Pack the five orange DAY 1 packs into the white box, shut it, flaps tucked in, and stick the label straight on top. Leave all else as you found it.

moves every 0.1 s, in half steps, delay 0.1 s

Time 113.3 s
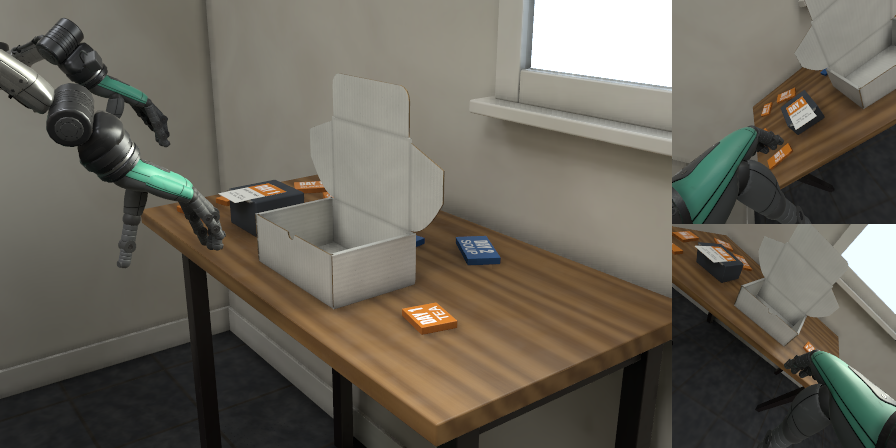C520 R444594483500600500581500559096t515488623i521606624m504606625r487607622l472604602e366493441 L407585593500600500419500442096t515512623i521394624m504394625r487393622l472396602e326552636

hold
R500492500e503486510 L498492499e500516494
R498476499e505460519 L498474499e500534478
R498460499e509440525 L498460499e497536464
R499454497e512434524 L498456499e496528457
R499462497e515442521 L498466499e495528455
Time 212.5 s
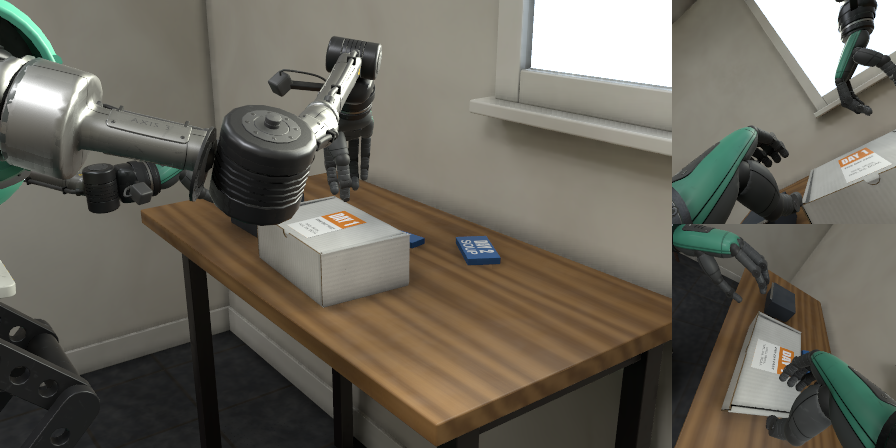C520 R502589529506599488484513598050t515515624i521580626m504579625r488579622l472581609e482552434 L457594561573557538455582463050t515486625i521421626m504421625r487420622l473418610e337580577

done
